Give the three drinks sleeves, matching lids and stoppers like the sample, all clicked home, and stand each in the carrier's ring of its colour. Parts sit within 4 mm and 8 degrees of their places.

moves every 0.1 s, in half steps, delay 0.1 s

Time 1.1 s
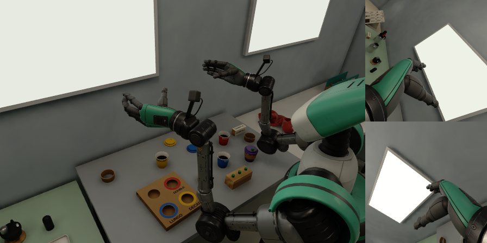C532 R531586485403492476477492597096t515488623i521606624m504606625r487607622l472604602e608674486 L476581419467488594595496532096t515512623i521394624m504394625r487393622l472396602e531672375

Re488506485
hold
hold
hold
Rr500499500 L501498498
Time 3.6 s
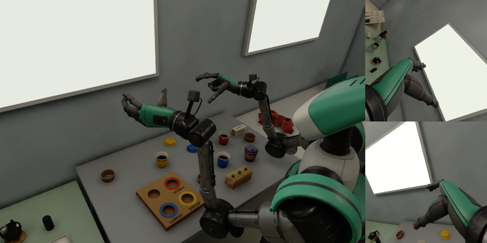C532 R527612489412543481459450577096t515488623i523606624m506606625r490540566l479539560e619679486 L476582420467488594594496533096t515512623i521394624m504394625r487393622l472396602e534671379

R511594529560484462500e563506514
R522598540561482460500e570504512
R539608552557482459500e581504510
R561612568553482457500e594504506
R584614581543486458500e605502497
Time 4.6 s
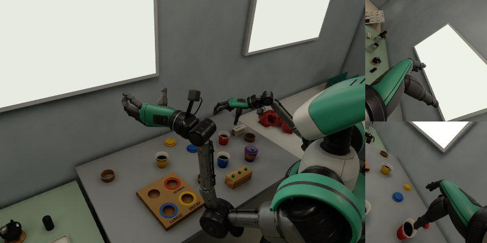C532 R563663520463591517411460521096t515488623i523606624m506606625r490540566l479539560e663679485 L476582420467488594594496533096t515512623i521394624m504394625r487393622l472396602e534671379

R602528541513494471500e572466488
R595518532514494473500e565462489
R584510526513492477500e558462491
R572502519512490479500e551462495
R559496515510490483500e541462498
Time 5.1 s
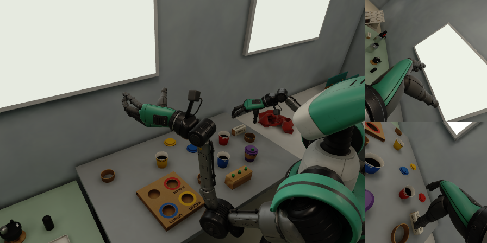C532 R588669530482595526403479511096t515488623i523606624m506606625r490540566l479539560e682671481 L476582420467488594594496533096t515512623i521394624m504394625r487393622l472396602e534671379

R550494509508492484500e533466497
R540494506507492486500e526470499
R530494504506492489500e520476499
R520496503505494493500e513482500
R512494502504496495500e508488501
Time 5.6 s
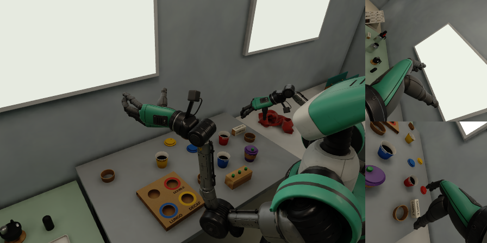C532 R600668532491594532401490502096t515488623i523606624m506606625r490540566l479539560e690664480 L476582420467488594594496533096t515512623i521394624m504394625r487393622l472396602e534671379

hold
hold
R502504501i500498501
R504522499498494499500t500505501i500493501m500495500
R508546501498488499500
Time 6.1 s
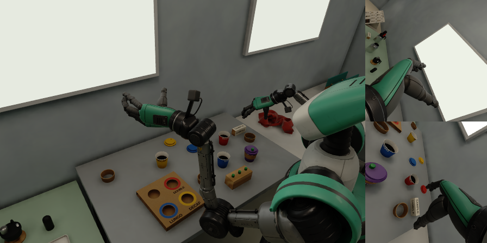C532 R601668532492594533400492501096t515488623i523605625m506606625r490540566l479539560e692662480 L476582420467488594594496533096t515512623i521394624m504394625r487393622l472396602e534671379

R506570500500480500500t500504501m500495500
R504584501500476500500t500503501i501500500m500499500
R502582501500478500500t500511502i500496501m500496500r500500499l500501498
R503566499500484500500t500502500i500499500m500498500r500501500l500501500
R501538498500492500500t500507501i500496500m500496500r500500499l500500499
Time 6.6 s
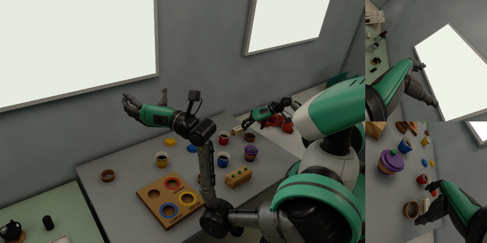C532 R602687532487594531402492483085t515498625i524597626m506599625r490540566l478539559e693667474 L476582420467488594594496533096t515512623i521394624m504394625r487393622l472396602e534671379

Rt500516501i500492501m500491500r500500497l501500498
Rt500497499i500502500m501500500r500500501l501500500
Rr500500501
Rm500505500
Rl500500501
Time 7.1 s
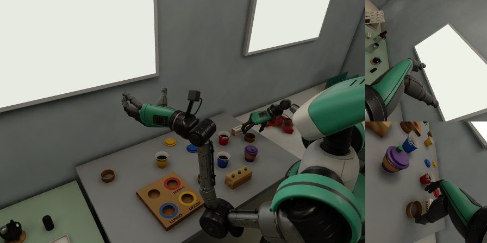C532 R602690532487594530402492481084t515498625i523597626m507597625r490540566l479539559e693668473 L476582420467488594594496533096t515512623i521394624m504394625r487393622l472396602e534671379

hold
hold
R505524515t500506500i500496500m500495500
R509548529t500512500i500490500m500489500e499500502
R507556528t500512500i500490500m500488500
R504548518t500512500i500490500m500488500
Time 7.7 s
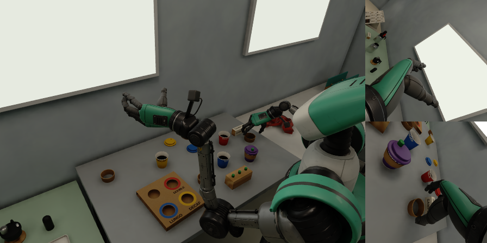C532 R603695535487594530402492481077t515501624i523593626m506593625r490540566l479539560e692668473 L476582419467488594594496533096t515512623i521394624m504394625r487393622l472396602e534671379

R502536507t500510500i500490500m500489500
R502526501t500504500i500491500m500495500
R501514498t500499500i500501500m501500500
Rt501504500i500501500m501499500r500500499l500500499
R502512501t501508500i500500499m501498500r500500497l500500497
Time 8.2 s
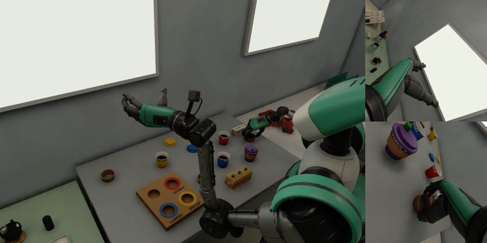C532 R603702537486594531402491481056t515510624i524583626m505581625r490540566l479539560e692669472 L476582419467487594594496533096t515512623i521394624m504394625r487393622l472396602e534671379

Rt500507499i500498499m501497500
Rt500507500i500497500m501495501r500500497l501500497
Ri500496500r500500497l501501498
Rm501495500l501501498
Rr500500497l500500498
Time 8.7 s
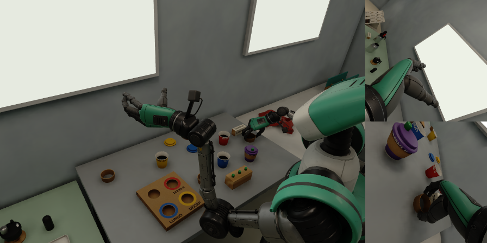C532 R603703537485594531402491481055t515512625i524583625m506582625r490540562l479540556e692669472 L476582419467487594594496533096t515512623i521394624m504394625r487393622l472396602e534671379

hold
Rt501508499i500498500r500501498l500500498
hold
Re487518493
R502508501r499501499l500501499e471540485
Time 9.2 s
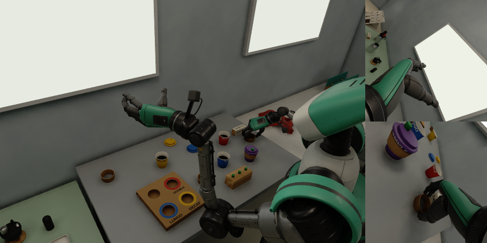C532 R603703537485594531402491481055t515512624i524582625m506582624r491541559l479540553e692669472 L476582419467487594594496533096t515512623i521394624m504394625r487393622l472396602e534671379

Re461552480
Re456550480
Re467536486
hold
hold
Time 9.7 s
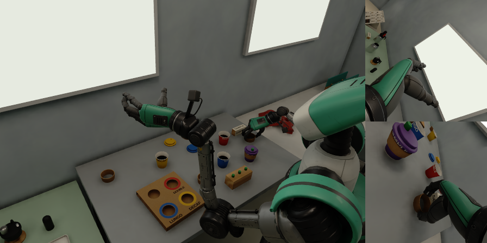C532 R603703537485594531402491481055t515513624i524583625m506582624r490541558l478541552e683680467 L476582419467487594594496533096t515512623i521394624m504394625r487393622l472396602e534671379

hold
hold
R500480500499496497500
R498452499499494497500
R485420495499490497500i499496500m500495500r500501500
